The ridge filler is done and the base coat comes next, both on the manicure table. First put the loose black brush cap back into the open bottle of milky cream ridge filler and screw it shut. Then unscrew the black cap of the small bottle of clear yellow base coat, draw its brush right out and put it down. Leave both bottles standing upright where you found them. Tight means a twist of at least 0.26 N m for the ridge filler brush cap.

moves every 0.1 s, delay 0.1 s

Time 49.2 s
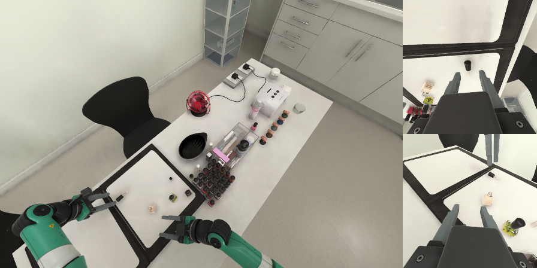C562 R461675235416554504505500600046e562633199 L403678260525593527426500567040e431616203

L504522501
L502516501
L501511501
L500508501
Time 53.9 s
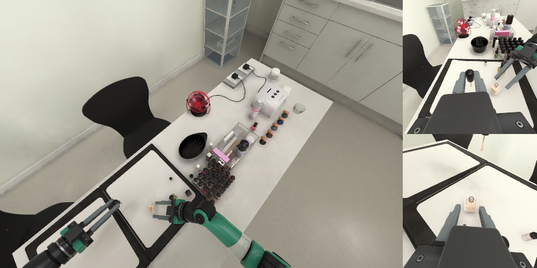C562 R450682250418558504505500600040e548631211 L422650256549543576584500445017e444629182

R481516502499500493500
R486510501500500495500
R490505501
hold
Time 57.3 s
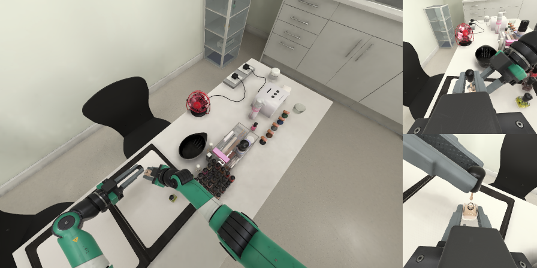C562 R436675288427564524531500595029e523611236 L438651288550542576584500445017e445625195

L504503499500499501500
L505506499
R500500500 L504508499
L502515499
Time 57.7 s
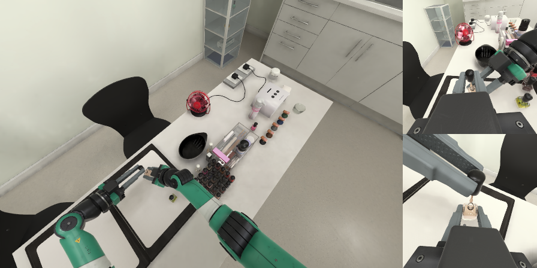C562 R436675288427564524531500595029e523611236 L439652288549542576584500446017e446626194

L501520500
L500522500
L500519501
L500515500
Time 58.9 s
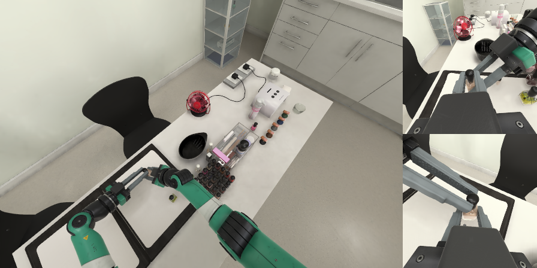C562 R436675288427564524531500595029e523611236 L439662288549542576584500446017e446626195

hold
hold
hold
hold
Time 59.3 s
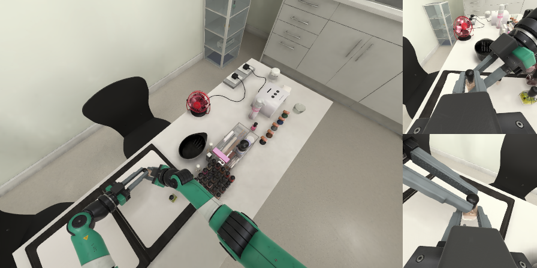C562 R436675288427564524531500595029e523611236 L439662288549542576584500446017e446626195

hold
hold
hold
hold
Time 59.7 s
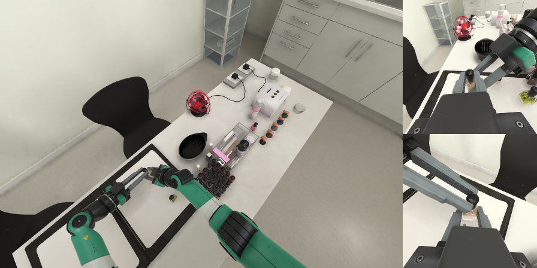C562 R436675288427564524531500595029e523611236 L439662288549542576584500446017e446626195

hold
hold
hold
hold
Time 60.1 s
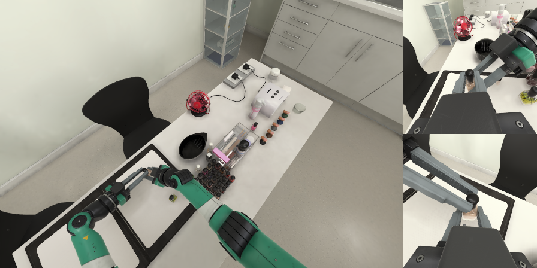C562 R436675288427564524531500595029e523611236 L439662288549542576584500446017e446626195

hold
hold
hold
L500502500
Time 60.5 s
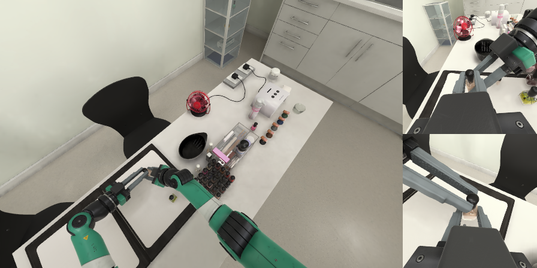C562 R436675288427564524531500595029e523611236 L439662288549542576584500446017e446626195

L500503500
L500505500
L500505500500500500510
L500504500500500500509
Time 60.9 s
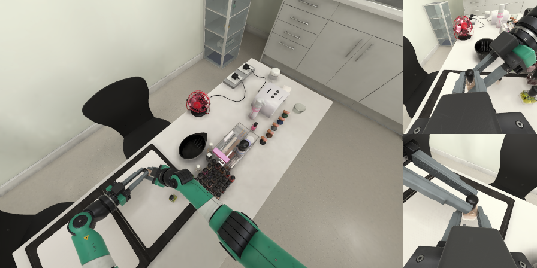C562 R436675288427564524531500595029e523611236 L439663288549542576584500446017e446626195

hold
hold
hold
R499500500502500498500 L500499499497499502500
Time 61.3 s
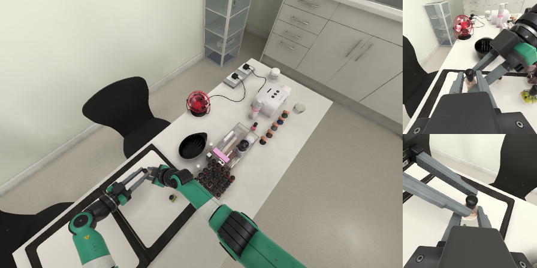C562 R436675288427564524531500595029e523611236 L439664288549542576584500446026e446626195

R499500500503500497500 L499499498494497504500
R498500500506500496500 L498499497489495506500
R499500500508501495500 L497500496485492508500
R500500499510501494500 L496501495482491508500
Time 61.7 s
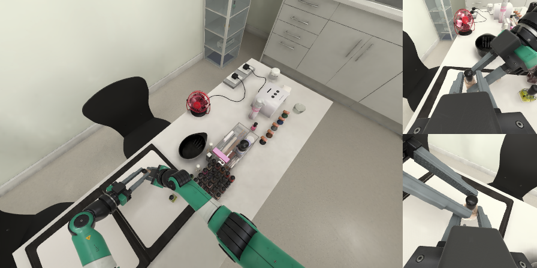C562 R436675288429565526531495595029e522611235 L439664287545550574586500448026e447627194

R499500499511501493500 L496501495480491508500
R499500499511500493500 L496502494479491507500
R499500499511500493500 L496501495479491507500
R500501499510500493500 L496501495479492506500
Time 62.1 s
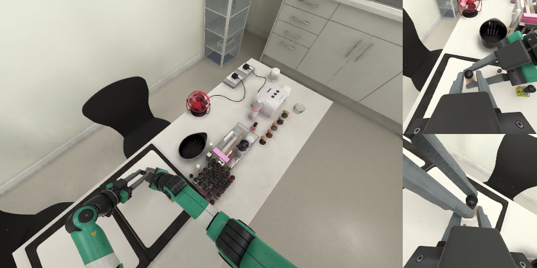C562 R436675288434567534530482594029e522613231 L437664285532569565591497458026e450627195

R500502499510500493500 L497502495478492504500
R500501499510500494500 L496502496478493503500
R499500500510500494500 L497502496478493502500
R499500499509500495500 L497502496481495501500
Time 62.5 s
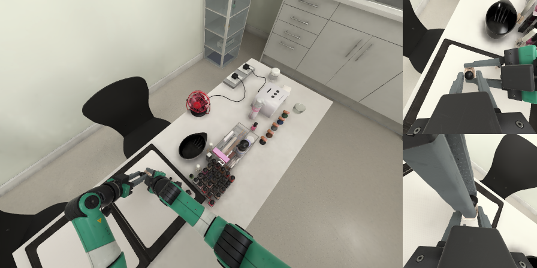C562 R436676287439567542528469591029e521613229 L436665284524584549594493467026e450625201

R499500499507500496500 L498501496484493499500
R499500500505500497500 L499501498485477491500
R500499500 L500500499486461485500
L500500500489463486500
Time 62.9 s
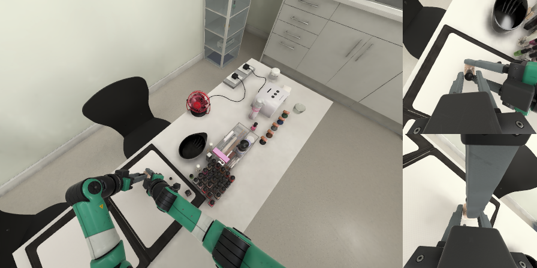C562 R435676287442566547527461588029e520613227 L436665283521591536597484483026e448620208

R500500500500500500500 L500500500494476491500
R500500500
L500500500500498499474
hold
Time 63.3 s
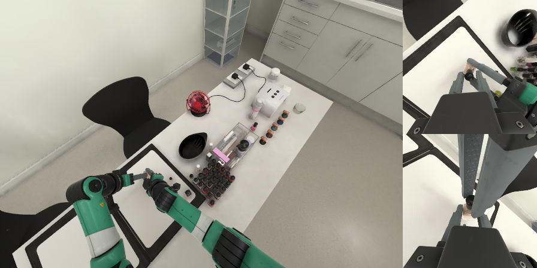C562 R435675287442566548527460588029e519613227 L436665283521591535596473512026e448620209

hold
L500500500500500500500
hold
hold
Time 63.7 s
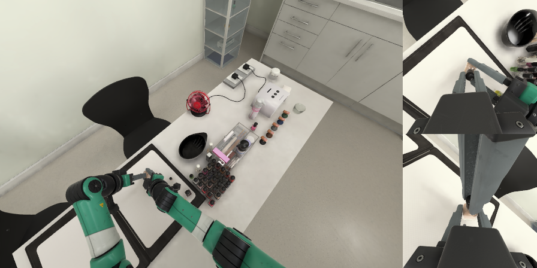C562 R436675287442566547527461588029e520614227 L436665283521591535596474512017e448620209

L501500500501504501500
L501500500505521508500
L501500500510542516500
L501500500513559522500
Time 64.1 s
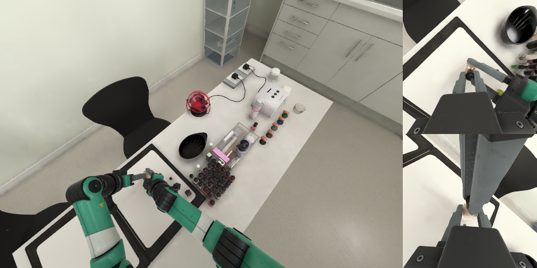C562 R436675287442566547527461588029e520614227 L436665283521591535597477501017e448620209

L501500500515567525500
L501500500516569526500
L501500500516569526500
L501500500516569526500
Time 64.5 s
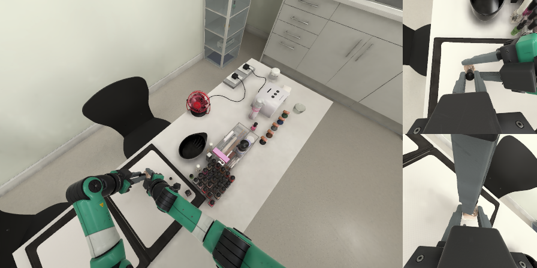C562 R436675287442566547527461588029e520614227 L436665283521591535575508435017e448620209

L501500500516569526500
L501500500516569526500
L501500500516569526500
L501500500516569526500
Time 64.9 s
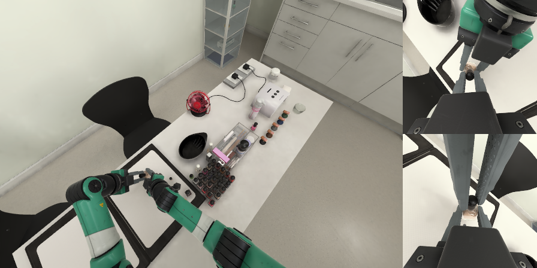C562 R436675287442566547527461588029e520614227 L436665283521591535505535406017e448620209

L501500500516570526500
L501500500516570526500
L501500500516570527500
L501500500516569527500
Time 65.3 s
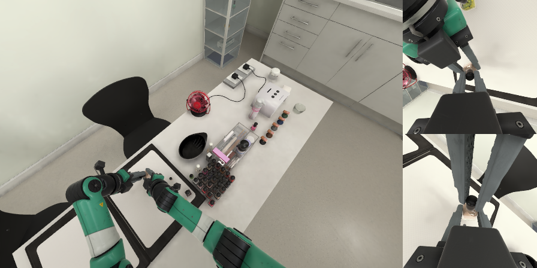C562 R436675287442566547527461588029e520614226 L436665283522591535430539440017e448620209

L501501500516569526500
L501501500516569526500
L500501500516569526500
L500500500516569526500
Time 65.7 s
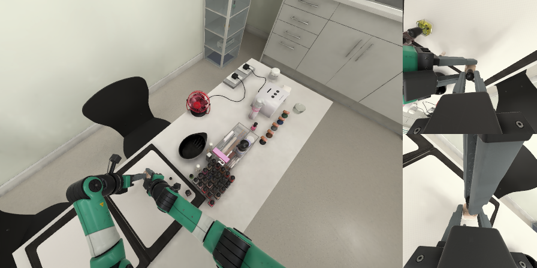C562 R436676287442566547527461588029e520614226 L436665283522591535403518513017e448620209

L500500500516569526500
L500500500516569526500
L500500500517569526500
L500501500517569526500
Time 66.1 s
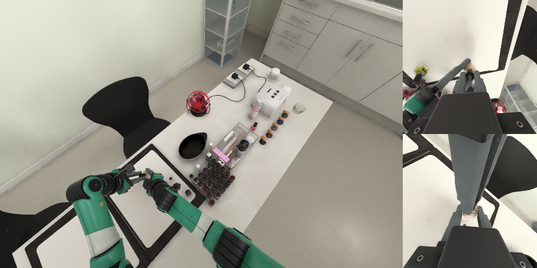C562 R436675287442566547527460588029e520614227 L436665283522591534439485578017e448620209

L500501500517568526500
L500501500516568526500
L500500500516568526500
L500500500516569526500
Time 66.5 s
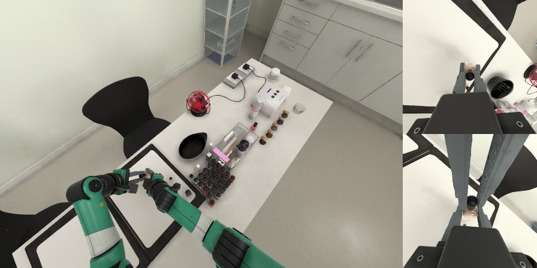C562 R436676287442566548527460588029e520614227 L436666283522591535516462591017e448620209

L501500500516565525510
L501500500511548518509
hold
L500500500502510504500
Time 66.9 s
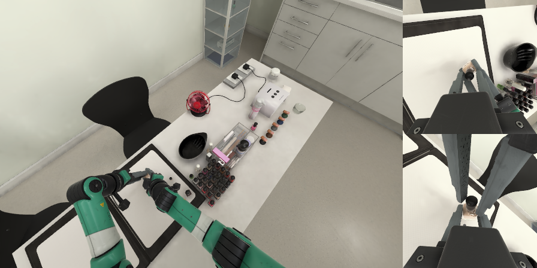C562 R435675287442566547527461588029e519613227 L436666283521591535576462553027e448620209

L499500500500499500500
L500500500496479492500
L500500500490458484500
L500500500486441478500
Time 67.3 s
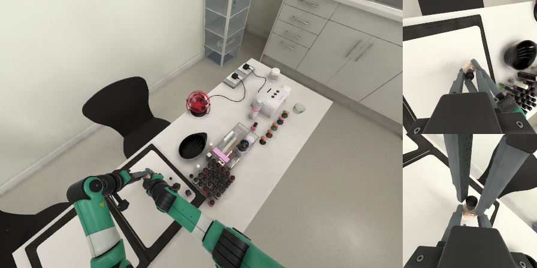C562 R435675287442566547527461588029e519613227 L436666283521591535572461557026e448620209

L500500500484434475500
L500500500484432475500
L500500500484431474500
L500500500484431474500
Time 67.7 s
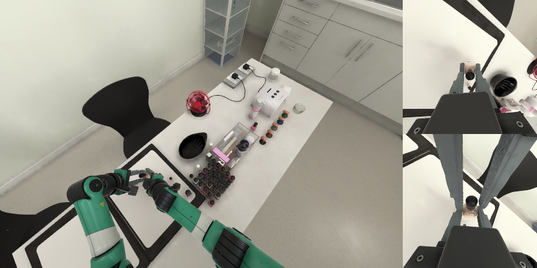C562 R436675287442566547527461588029e519613227 L436666283521591534504464593026e448620209

L500500500485431474500
L500500500484431474500
L500500500484431474500
L500500500484432474500
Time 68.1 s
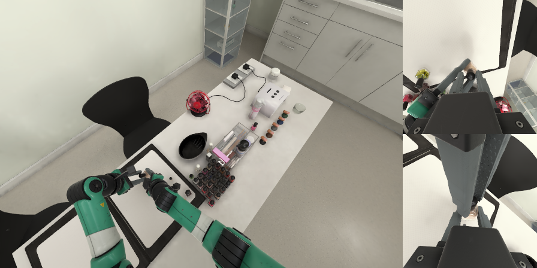C562 R436676287442566547527461588029e519613227 L436666283521591535430490571026e448620209

L500500501484432474500
L500500500484432475500
L500500500485435476500
L500500500489452483500
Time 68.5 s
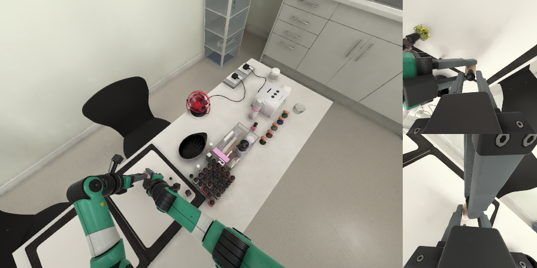C562 R436675287442566547527460588029e519613227 L436666283522591534403522502026e448620209

L500500500494473490500
hold
L500500500500498499474
hold
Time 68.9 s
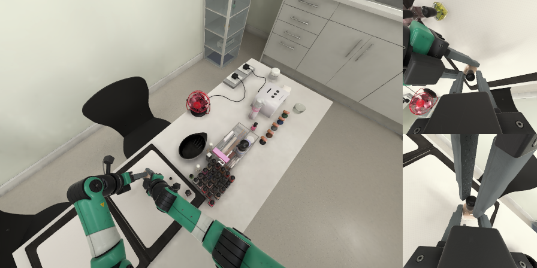C562 R436675287442566547527460588029e519613227 L436666283521591535411532469026e448620209

L500500500500500500500
hold
hold
hold
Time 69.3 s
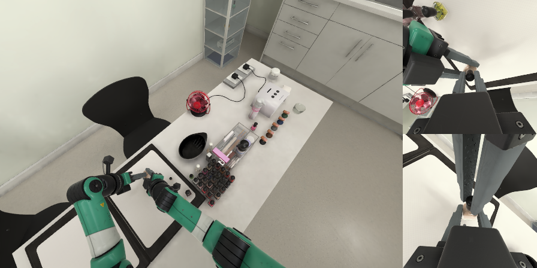C562 R436675287442566547527461588029e520614227 L436666283521591535411533469017e448620209

hold
hold
hold
L500500500505521508500
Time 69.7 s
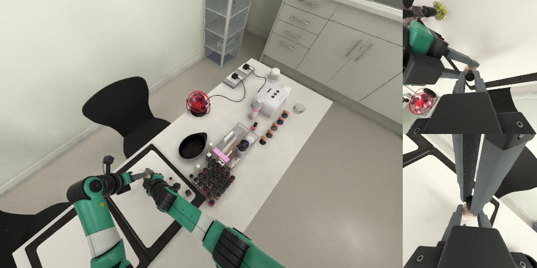C562 R436675287442566547527461588029e520614227 L436666283521591535411532469017e448620209

L500500500510543516500
L500500500514561523500
L501500500515567525500
L501500501516568526500
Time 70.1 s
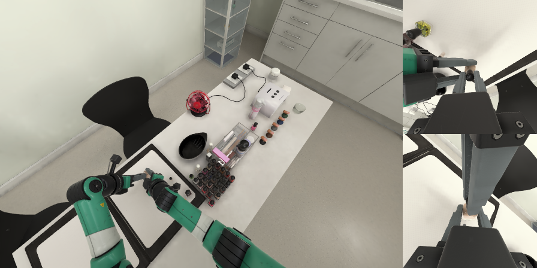C562 R436675287442566547527461588029e520614227 L436666283521591535402517514017e448620209

L501500501516569526500
L501500500516569526500
L501500500516569526500
L501500500516568526500
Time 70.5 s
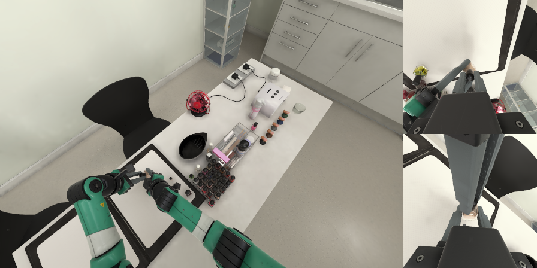C562 R436675287442566547527461588029e520614227 L436666283521591535440484578017e448620209

L501500500515568526500
L501500500515569526500
L501500500515569526500
L501500500516570526500
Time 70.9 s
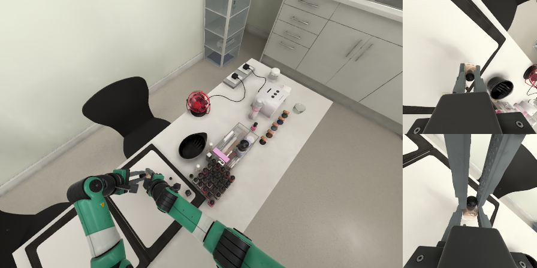C562 R436675287442566548528461588029e520614226 L436666283521591535516462591017e448620209

L501500499515566525500
L500500499511549518500
hold
L500500500503512505500
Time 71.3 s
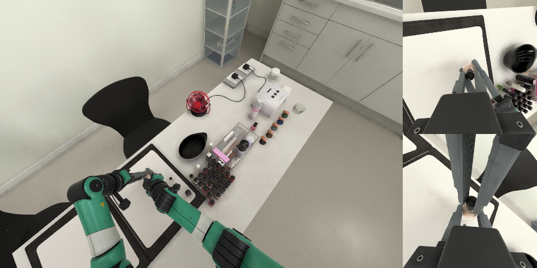C562 R436675287443566549528460587029e519614226 L436666283521591535575462554018e448620209

R500500500499498499500
L500500500501502501500
hold
hold
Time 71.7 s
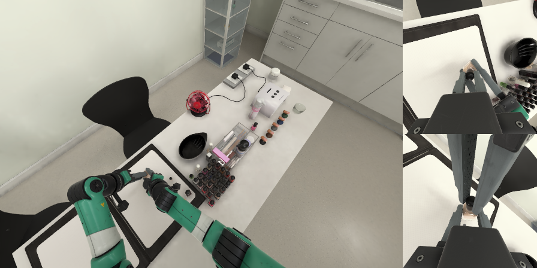C562 R436675287442567548527461588029e519614227 L436666283521591535579463549017e448620209

R499500499500498500500 L500500500
hold
hold
hold
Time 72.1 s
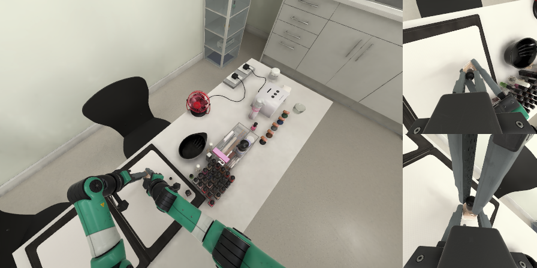C562 R436675287442566547527461588029e520614227 L436666283521591535578463550017e448620209

hold
hold
hold
hold
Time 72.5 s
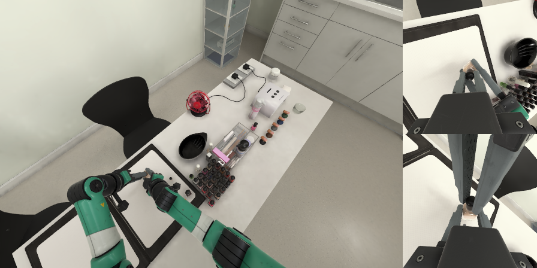C562 R436675287442566547527461588029e520614227 L436666283521591535578463550017e448620209

hold
hold
hold
hold
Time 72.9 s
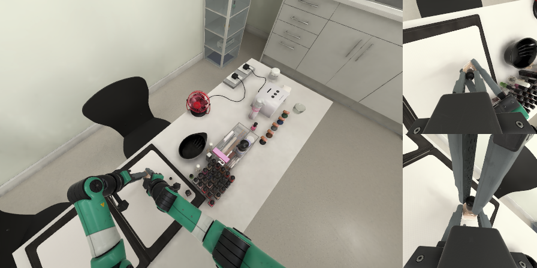C562 R436675287442566547527461588029e520614227 L436666283521591535579463550017e448620209

hold
hold
hold
hold
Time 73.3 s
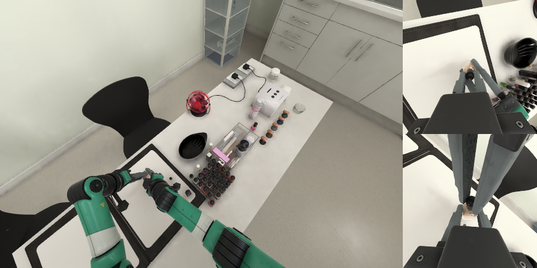C562 R436675287442566547527461588029e520614227 L436666283521591535579463550017e448620209

hold
hold
hold
hold
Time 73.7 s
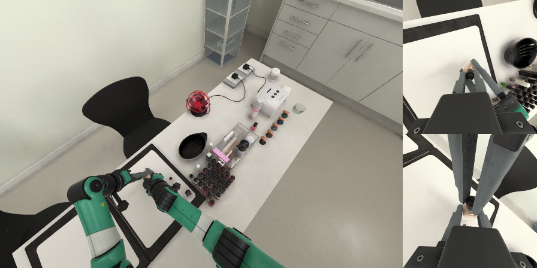C562 R436675287442566547527461588029e520614227 L436666283521591535579463550017e448620209

hold
hold
hold
hold
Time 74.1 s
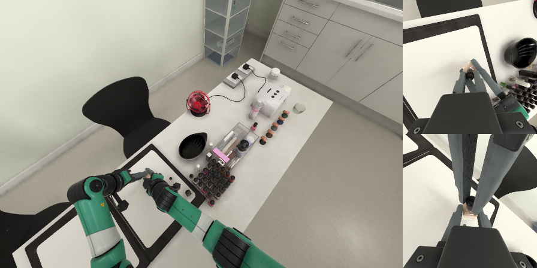C562 R436675287442566547527461588029e520614227 L436666283521591535579463550017e448620209

hold
hold
hold
hold
